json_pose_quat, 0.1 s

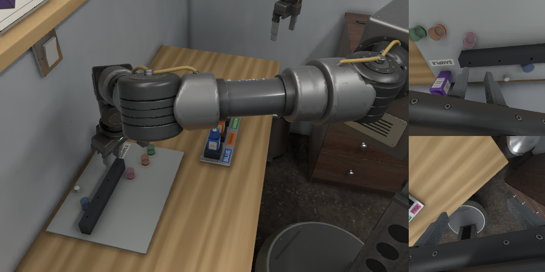R 541 -265 204, 0 0 -100, 0 -100 0, 110. L 565 510 94, 24 4 -97, -18 98 0, 29. Base. Camera -69 847 815, 48 -55 -68, -73 -68 3
{"right": {"position": [0.541, -0.265, 0.204], "rotation": [0.000, -1.000, 0.000, 0.000], "gripper": 0.110}, "left": {"position": [0.565, 0.510, 0.094], "rotation": [0.121, -0.088, 0.989, 0.009], "gripper": 0.029}, "base": [0.000, 0.000, 0.000]}

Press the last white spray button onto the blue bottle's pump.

{"left": {"position": [0.581, 0.566, 0.079], "rotation": [0.128, -0.168, 0.977, 0.022]}}
